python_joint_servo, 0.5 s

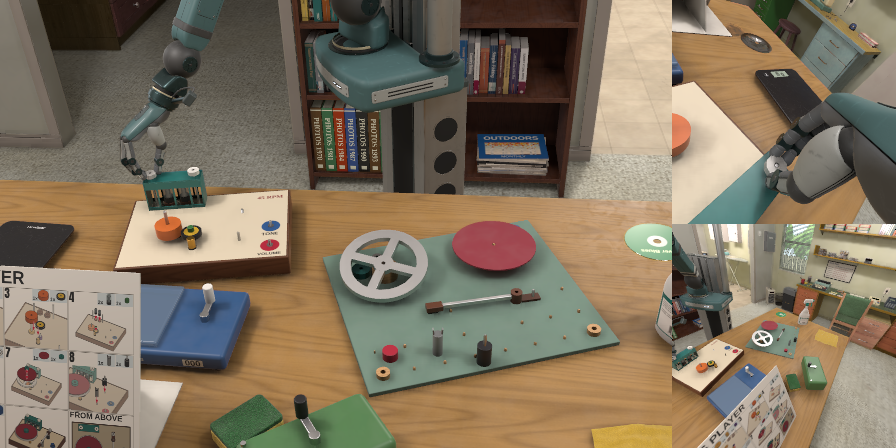R joints -14 33 116 -7 21, 596 162 132, 1 22 -97, 100 -4 0, 14, tips 11 31 124, 21 60 126, 6 60 124. Torso joints 624. Base. Camera 680 1597 924, -26 -78 -57, -93 36 -6
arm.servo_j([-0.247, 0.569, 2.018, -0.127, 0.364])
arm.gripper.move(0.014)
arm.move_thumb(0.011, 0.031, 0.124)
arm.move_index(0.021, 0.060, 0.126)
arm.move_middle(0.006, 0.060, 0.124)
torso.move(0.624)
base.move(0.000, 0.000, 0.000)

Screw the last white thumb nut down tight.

arm.servo_j([-0.244, 0.571, 2.019, -0.128, 0.369])
arm.gripper.move(0.031)
arm.move_thumb(0.012, 0.023, 0.124)
arm.move_index(0.025, 0.070, 0.126)
arm.move_middle(0.006, 0.071, 0.125)
